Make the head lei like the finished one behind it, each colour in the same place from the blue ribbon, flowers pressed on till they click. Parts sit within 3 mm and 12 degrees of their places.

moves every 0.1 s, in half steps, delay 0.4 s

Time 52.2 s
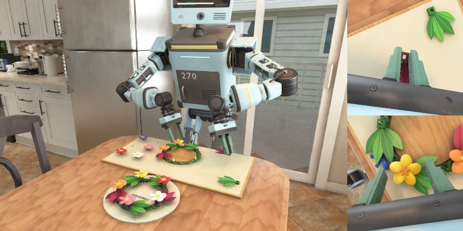C516 R507611531533589470431501427064e431565600 L557608483520588456408501460014e620537508

R381500476496530499500 L453500525500556500500
R383502478497530497500 L452504527501556501500e498490496
R380500475496530499500 L455504526501556501500e498488496
R384506476497528500500 L457508526500552500500e497494497
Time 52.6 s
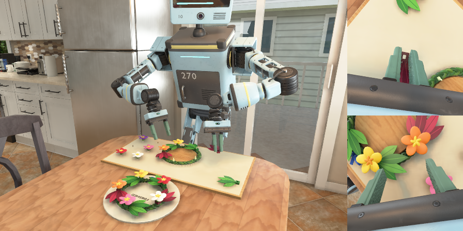C516 R484607526528588462419501442067e422560607 L547608488499588452400501503014e620536508

R391510477497526500500 L462512525500546500500e493498499
R407518484496524502500 L468516520501538501500e493500499
R429522487496520502500 L475516515501530501500
R451522491497514500500 L483514509500522500500
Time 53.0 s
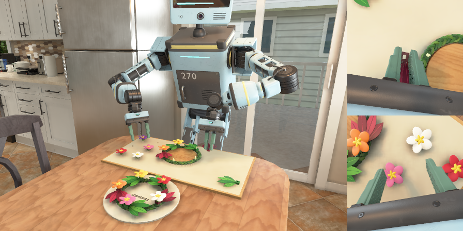C516 R459608521520587455408501461067e416556616 L537608494480588457410501544014e620534508

R470514494 L490510508500514500500
R486508498500502500500 L496508504
hold
L500500500500500500500
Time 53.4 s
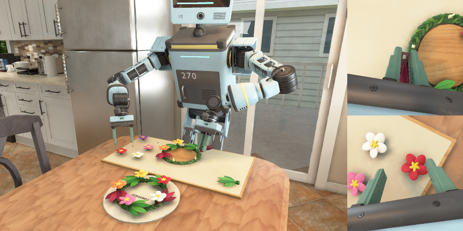C516 R440612517512586450403500477067e414555620 L530612498469588464425500566014e618534507

hold
hold
hold
hold
L500500503
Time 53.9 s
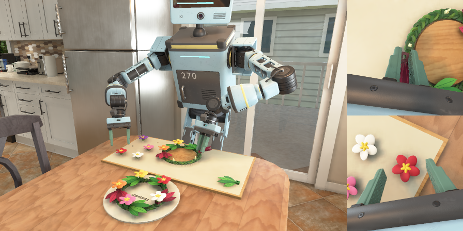C516 R437613517511586450402500478067e414555620 L529613499467588466428500569014e618535507

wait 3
R501508496 L493500496
R501518493 L484500491
R502528491 L478500488
R502532491 L475502489500502500500
R501530496 L481506491
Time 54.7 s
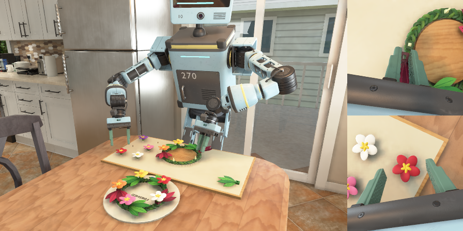C516 R438613517511586450402500478067e414555620 L529613499467588466428500569014e618535507

R500526500 L487508494
R500516500 L494512497
R500508500500500500479 L499516499
L500518500
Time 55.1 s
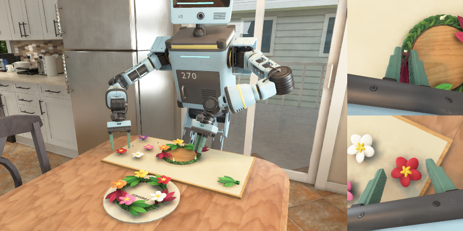C516 R438618515511586450402500478067e416558618 L525613497467588466428500570014e614535507

R500502500 L500518500e494504500
L500516500
L500516500
L501514501
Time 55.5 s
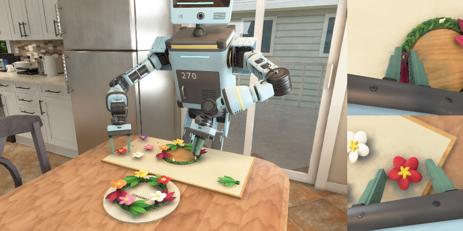C516 R438622515511586450402500478059e417559617 L523615496467588466429500570014e612537507

R499502499500502500490 L500514500500500500507
L499506499
hold
hold
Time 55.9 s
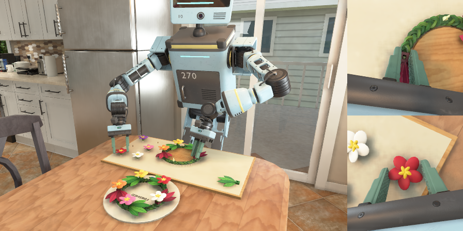C516 R438622515511586450402500478053e418559617 L523619496467588466429500570014e611538507

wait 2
R499486499 L500500500500500500510
R500468500 L500500500500500500509
R507446501
R521438503 L500496500
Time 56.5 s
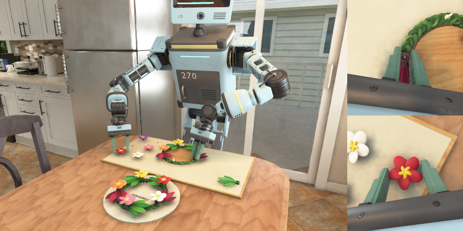C516 R438622515511586450402501479052e418559617 L523620496467588466429500570015e611539507

R550450507 L500480500
R576468512 L503462497500496500500
R591486515 L511446485500482500500e508472494
R594496515 L522442469500466500504e508470494
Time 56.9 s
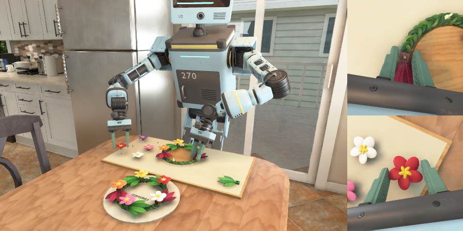C516 R439614515511586450402500479052e416557618 L523620496467588466429500570024e611539507

R594502515e521518476 L533462454499450501500e507486498
R597502515 L541488445497438500500
R596500513 L547500442497434500500
R596502516503498500500 L547500442497432500500
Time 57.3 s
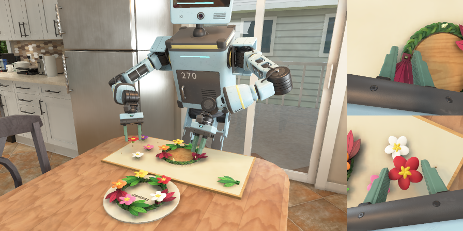C516 R456608518511586450402500480052e417557617 L525611494470588463422500563024e612535506

R596502516 L547500445499432499500e486506498
R596502516 L547500445499432499500e481502497
R591502515 L547500445497434500500e480506498
R594500515 L547498448497432500500e479508500
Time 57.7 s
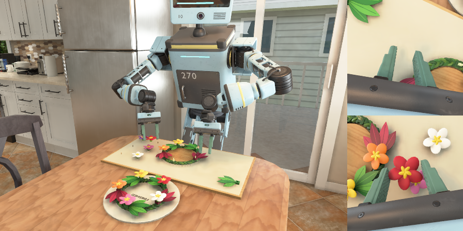C516 R477608521511586450402500479052e422562612 L534608482490587452402500522028e613535506

R594502515 L547500451499434499500e474508498
R594504515 L544500451499434499500
R587508514 L543506452499434499500
R577512513 L542512457499438499500
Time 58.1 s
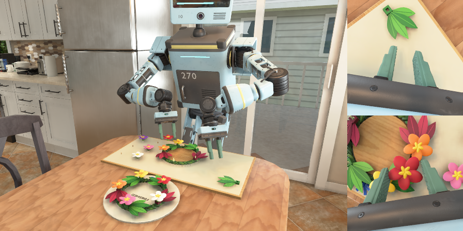C516 R497608525511586450402500479052e432569604 L544608470515586452404500470028e609536506

R561514510 L536520463499448499500
R549514509 L527522470499460499500
R533512505 L519520479499472499500
R520508505 L511516488499482499500
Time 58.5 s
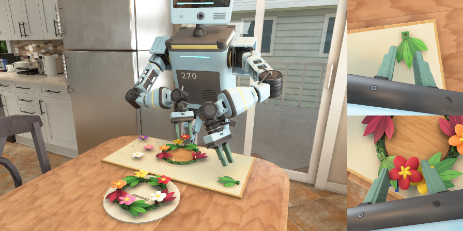C516 R517609528511586450402501479052e445574598 L554609459537586465431500428028e603539506

R509504502 L505508494
L501502499500498500500
R500500500
hold
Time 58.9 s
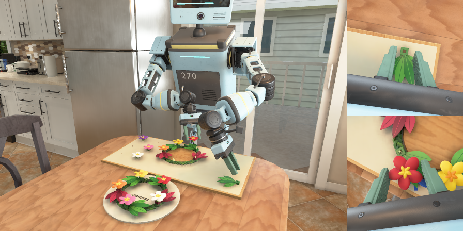C516 R526611529511586450402501479052e453577595 L560613453546585476454501411028e596542507

R501500499 L500502500
R504500487 L504510498
R506500476 L507518495
R508502464 L508526494
R509504460 L505530494
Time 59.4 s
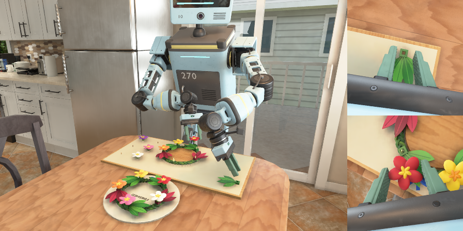C516 R527612530511586450402501479052e454578595 L560614453547585477456501410028e594543507

R507502468501498499500 L504530498
R503502479 L500524500
R502504489 L500516500
R503504497 L500508500
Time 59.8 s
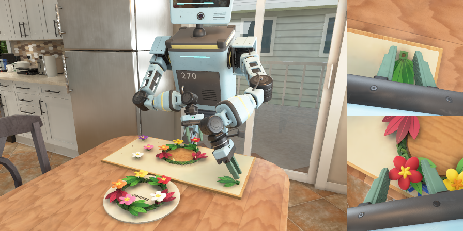C516 R528612525511586450402501479052e456577592 L561617452547585477456501410028e594544508

R500504500
hold
hold
hold
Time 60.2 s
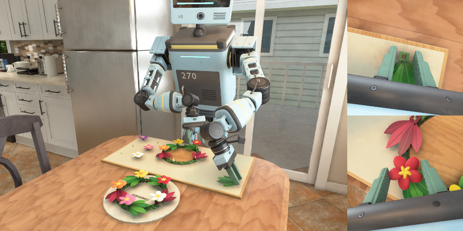C516 R529613520512586451402501478052e459576590 L562623452547585477456501410028e592547509

R501502501 L500502500500500500484
R501506501
R501508501
R501508501
R500510500
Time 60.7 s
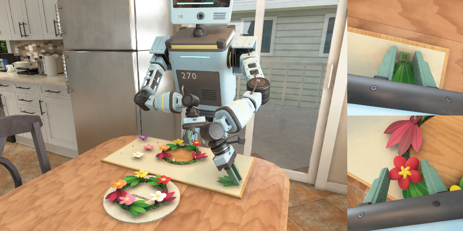C516 R529613520512586451402501478052e459576590 L562623452547585477456501410028e592547509

R500512500 L500500500500500500496
R500514500
R500518500
R499526501
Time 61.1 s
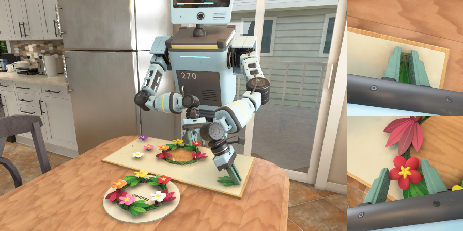C516 R530615520512586451402501478052e459576590 L562623452547585477456500410015e592547509

R499530501
R500530500
hold
hold
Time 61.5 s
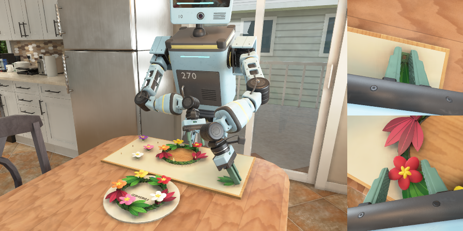C516 R530616520512586450402501478052e459577591 L562623452547585477456500410014e592547509

L500500497
R500528500 L500496497500500500496
R500516500 L500478497500498500509
R500504500 L497456497500502500500
R500502500 L489434501500518500490
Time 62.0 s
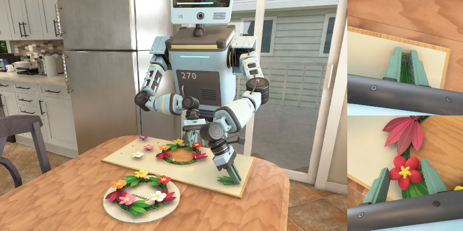C516 R530616520512585449402501478052e459577591 L562623452547585477456500410013e591547509

R500500500503500500512 L478426507500536500509
L467450513500552500490
L457484518500566500500e535478497
L454502521501572499500e531484498
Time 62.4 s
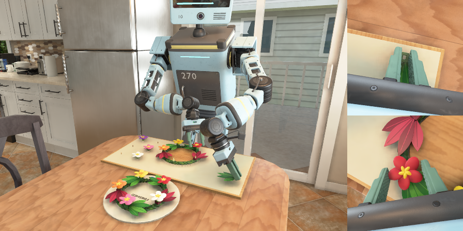C516 R530616520512586450402501478052e459577591 L561617452546585476453500411013e594545508

R500498500 L452500521500572500500
R500488500 L450502522501570501500
R500484500 L467500516501548501500
L489502506
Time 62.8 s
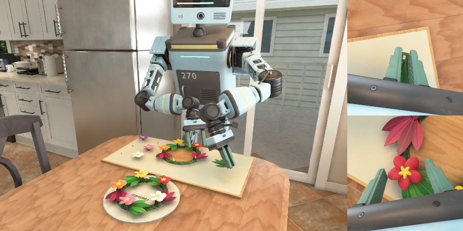C516 R530616520512586451402501478064e459577591 L553608455532585459421500439012e603538506

R500500500
L500500500500500500500
hold
hold
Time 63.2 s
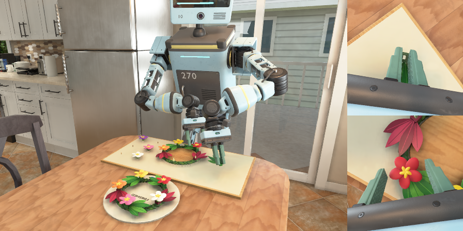C516 R530614520512586451402501478064e459576590 L545608459513585449403500476011e608536506

L500500500500500500507
hold
hold
hold
hold
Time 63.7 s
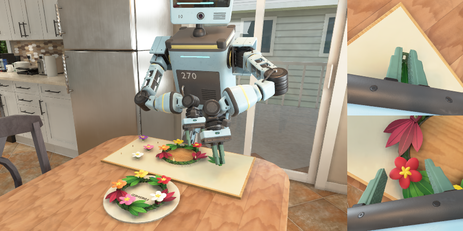C516 R530614520512586451402501478064e459576590 L545608459512585449403500477011e609536506

hold
R500486500500500500503 L492502503500512500507
R497472500 L481502509500528500500
R479470503 L468500517500546500500
R454476507 L457500523500560500500
R428486508 L450500528500570500500
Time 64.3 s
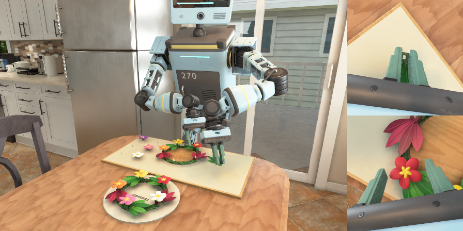C516 R530614520512586451402501478064e459576590 L545608459512585449403500478012e609536506

R414496511 L449500530500572500500e517484499
R407498510 L449500530501574501500e513480498
R407500510499500501500 L449500532501574501500e507484498
R407500510 L451500534500574500500e503484497
